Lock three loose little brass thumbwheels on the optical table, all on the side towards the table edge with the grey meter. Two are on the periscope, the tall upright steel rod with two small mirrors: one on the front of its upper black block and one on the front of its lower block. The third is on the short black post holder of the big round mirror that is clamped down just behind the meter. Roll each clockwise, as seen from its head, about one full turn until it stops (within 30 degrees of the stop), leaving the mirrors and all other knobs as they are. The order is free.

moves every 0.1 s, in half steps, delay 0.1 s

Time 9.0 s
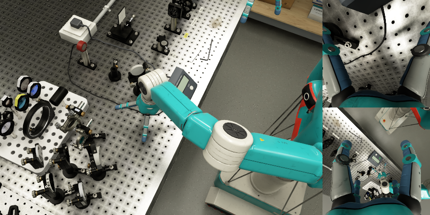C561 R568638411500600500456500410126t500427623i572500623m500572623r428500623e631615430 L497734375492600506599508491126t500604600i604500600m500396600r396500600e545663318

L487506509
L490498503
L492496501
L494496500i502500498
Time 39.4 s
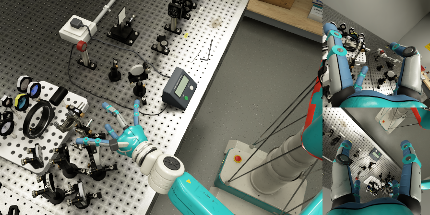C561 R568613411500600500456500410126t500427623i572500623m500572623r428500623e627595433 L472673339429510570502401517066t500544624i593500611m500465624r407500611e564656253

L496508504504482500500t500488500m500513500
L496510506504482500500t500487499m500512499
L494510506504484500500t500487499m500506499
L491510507504484502500t500487500m500505500
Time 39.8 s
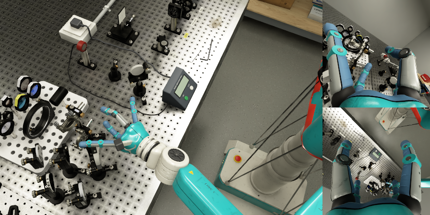C561 R568613411500600500456500410126t500427623i572500623m500572623r428500623e627595433 L471676340420509560500401514038t500531623i593500611m500479623r407500611e561654256

L489510509504482500500t500494500m500502500
L487510511504482500500t500492497i502500498m500515494r498500499
L485512511504482500500t500496500i503500497m500501500r497500497e480506527
L477510512504482500500t500491497i502500498m500511495r498500498
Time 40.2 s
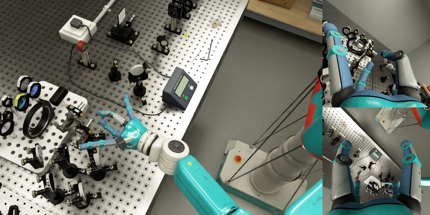C561 R568613411500600500456500410126t500427623i572500623m500572623r428500623e627595433 L468679342413507549498401511019t500520622i593500611m500487621r406500611e558655261

L471510516504484500500t500484492i499500500m500520488r502500502
L467508516502488500500t500501501i502500498m500495502r499500499
L469504514502492502500i502500498
L477500510
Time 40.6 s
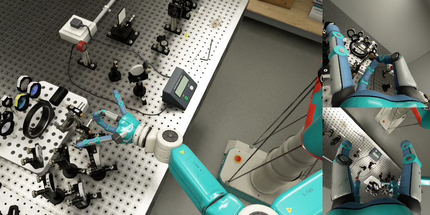C561 R568613411500600500456500410126t500427623i572500623m500572623r428500623e627595433 L461681345408506540498400508005t500512620i591500613m500494618r405500610e553659269

L485498507500498500500r497500497
L492496503r497500497
hold
hold
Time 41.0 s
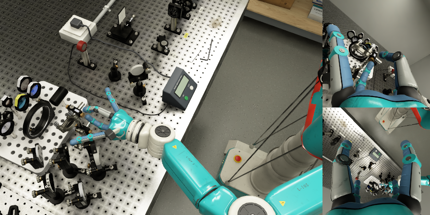C561 R568613411500600500456500410126t500427623i572500623m500572623r428500623e627595433 L458682346408505539498400508022t500518623i591500613m500483623r406500611e552660271

hold
hold
hold
L502496498
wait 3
L494498502
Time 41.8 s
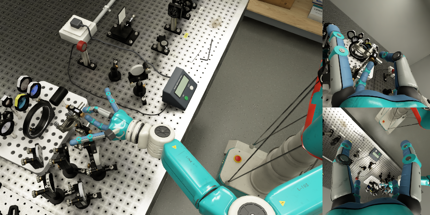C561 R568613411500600500456500410126t500427623i572500623m500572623r428500623e627595433 L458682346408505539498400508022t500518623i591500613m500483623r406500611e552660271

L488502505
L488500505
L492498505
Li503500497
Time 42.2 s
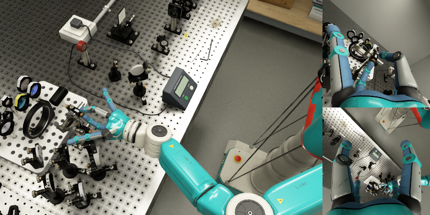C561 R568613410499600500456500410126t500427623i572500623m500572623r428500623e627595433 L456683347408506538497400508021t500518623i591500613m500484622r406500611e551661273

Lm500498501
Lm500498502
Lm500497502
hold
L502496498m500496503
